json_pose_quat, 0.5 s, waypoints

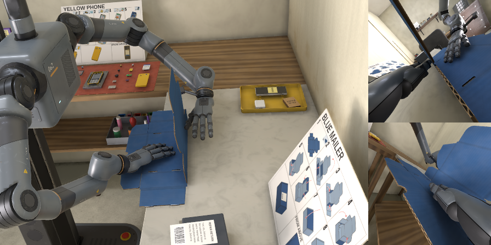R 350 -20 756, 23 31 -92, 70 61 38, 28, tips 58 103 74, 33 143 96, 6 152 102, -22 144 98. L 531 111 809, 2 -35 -94, -2 94 -35, 31, tips 62 -100 74, 33 -142 96, 6 -153 102, -22 -144 97. Base. Camera 660 -1117 1686, -13 82 -55, 99 9 -10
{"right": {"position": [0.350, -0.020, 0.756], "rotation": [0.045, 0.401, 0.895, 0.191], "gripper": 0.028, "thumb": [0.058, 0.103, 0.074], "index": [0.033, 0.143, 0.096], "middle": [0.006, 0.152, 0.102], "ring": [-0.022, 0.144, 0.098]}, "left": {"position": [0.531, 0.111, 0.809], "rotation": [0.007, -0.009, 0.984, -0.178], "gripper": 0.031, "thumb": [0.062, -0.100, 0.074], "index": [0.033, -0.142, 0.096], "middle": [0.006, -0.153, 0.102], "ring": [-0.022, -0.144, 0.097]}, "base": [0.000, 0.000, 0.000]}

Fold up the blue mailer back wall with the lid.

{"right": {"position": [0.350, -0.023, 0.751], "rotation": [0.033, 0.405, 0.896, 0.180], "gripper": 0.027, "thumb": [0.058, 0.103, 0.075], "middle": [0.006, 0.151, 0.102], "ring": [-0.021, 0.137, 0.105]}, "left": {"position": [0.559, 0.107, 0.786], "rotation": [-0.086, -0.049, 0.970, -0.222], "gripper": 0.027, "thumb": [0.059, -0.103, 0.074], "index": [0.033, -0.142, 0.097], "ring": [-0.021, -0.144, 0.098]}}
